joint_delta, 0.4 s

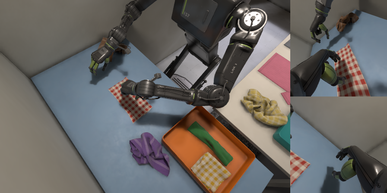R joints 22 37 -34 108 6 -56 41, 559 -204 97, 39 0 -92, 92 9 38, 46, tips 15 16 124, 24 77 126, 6 77 125, -10 41 66, -21 39 59. L joints 53 22 -61 80 78 -64 -41, 499 10 68, 1 -2 -100, -12 99 -2, 62, tips 15 -9 124, 24 -85 125, 6 -85 125, -10 -40 66, -21 -39 60. Torso joints 440. Base. Camera 745 349 830, -34 -32 -88, -76 65 5

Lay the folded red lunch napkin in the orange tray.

R500500500501500500500501t500500500r500500500l500500500 L507444490406530483399501t500500500i500500500m500500500r500500499l500500500
